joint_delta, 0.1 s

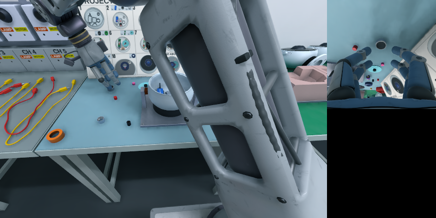R joints -43 32 75 -17 82 30, 787 356 801, 10 -31 -95, 95 30 0, 46, tips 19 -30 146, 18 31 147, -18 31 146, -18 -31 147. Torso joints 95. Base. Head -4 43. Camera 317 184 1071, 73 -5 -68, -7 -100 0

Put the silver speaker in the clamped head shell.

R499503517499481507493t500505500i500493499m500493499r500507499 B500500500 E499500
